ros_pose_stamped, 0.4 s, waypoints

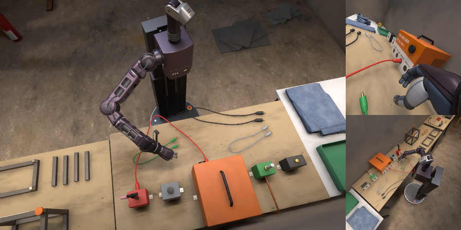R 486 -203 956, -6 31 -95, 81 57 14, 26, tips 13 20 104, 20 59 105, 5 59 106, -8 34 55, -18 32 50. Base. Camera 805 -284 2123, -42 13 -90, 37 93 -3
pose: {position: {x: 0.4862, y: -0.2027, z: 0.9559}, orientation: {x: -0.443, y: -0.882, z: -0.129, w: 0.096}}
gripper: {position: 0.0261}
thumb: {thumb_x: 0.0128, thumb_y: 0.0202, thumb_z: 0.1041}
index: {index_x: 0.0200, index_y: 0.0589, index_z: 0.1051}
middle: {middle_x: 0.0055, middle_y: 0.0588, middle_z: 0.1056}
ring: {ring_x: -0.0082, ring_y: 0.0341, ring_z: 0.0554}
little: {little_x: -0.0180, little_y: 0.0324, little_z: 0.0497}
base: {forward: 0.0000, left: 0.0000, turn_left: 0.000}

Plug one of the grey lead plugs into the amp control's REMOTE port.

pose: {position: {x: 0.4924, y: -0.1745, z: 0.9503}, orientation: {x: -0.602, y: -0.740, z: -0.255, w: 0.160}}
gripper: {position: 0.0265}
thumb: {thumb_x: 0.0130, thumb_y: 0.0200, thumb_z: 0.1040}
index: {index_x: 0.0200, index_y: 0.0595, index_z: 0.1050}
middle: {middle_x: 0.0055, middle_y: 0.0588, middle_z: 0.1057}
ring: {ring_x: -0.0083, ring_y: 0.0337, ring_z: 0.0562}
little: {little_x: -0.0178, little_y: 0.0324, little_z: 0.0497}
